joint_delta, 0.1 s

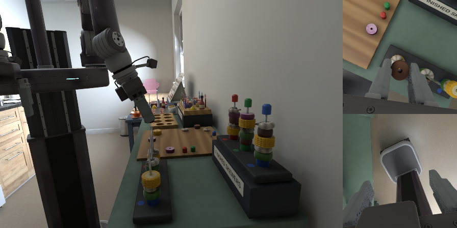R joints -17 7 33 123 0 16 32, 309 -115 231, 0 0 -100, -26 -97 0, 94. L joints -9 32 27 103 -57 28 -44, 434 222 187, 9 39 -92, 97 -26 -1, 29. Torso joints 887. Base. Camera 921 -23 317, -81 55 -23, 57 82 -4

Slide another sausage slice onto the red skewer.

R500501500499500500500500 L507505506493487497507496 B500500500
